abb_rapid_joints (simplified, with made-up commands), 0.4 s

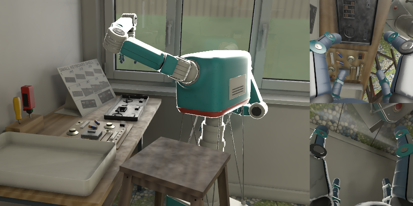R joints -31 6 -16 132 0 -97 0, 152 -253 553, -2 2 -100, 99 13 -2, 126, tips 0 -73 123, 72 0 123, 0 72 123, -72 0 123. L joints 108 69 -67 104 -63 104 -34, 420 233 1045, 0 0 -100, -13 -99 0, 93, tips 0 55 124, 51 0 123, 0 -51 124, -51 0 123. Torso joints 314. Base. Camera -731 1392 1291, 61 -74 -29, -76 -64 3
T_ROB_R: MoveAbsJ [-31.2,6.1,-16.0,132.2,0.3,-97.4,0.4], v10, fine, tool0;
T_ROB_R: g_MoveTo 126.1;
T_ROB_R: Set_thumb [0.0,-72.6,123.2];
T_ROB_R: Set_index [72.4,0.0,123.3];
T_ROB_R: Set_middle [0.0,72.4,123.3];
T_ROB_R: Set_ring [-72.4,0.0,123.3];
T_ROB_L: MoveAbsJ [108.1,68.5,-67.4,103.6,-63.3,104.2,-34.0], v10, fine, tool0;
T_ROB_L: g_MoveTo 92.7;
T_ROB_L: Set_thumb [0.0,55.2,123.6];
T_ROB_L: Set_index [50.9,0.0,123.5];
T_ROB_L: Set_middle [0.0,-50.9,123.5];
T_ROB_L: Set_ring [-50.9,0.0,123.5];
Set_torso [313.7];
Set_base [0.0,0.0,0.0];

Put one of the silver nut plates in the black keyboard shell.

T_ROB_L: MoveAbsJ [98.6,77.5,-66.9,103.2,-69.5,102.3,-53.0], v300, fine, tool0;
T_ROB_L: g_MoveTo 69.8;
T_ROB_L: Set_thumb [0.0,42.8,123.6];
T_ROB_L: Set_index [39.9,0.0,123.5];
T_ROB_L: Set_middle [0.0,-39.9,123.5];
T_ROB_L: Set_ring [-39.9,0.0,123.5];
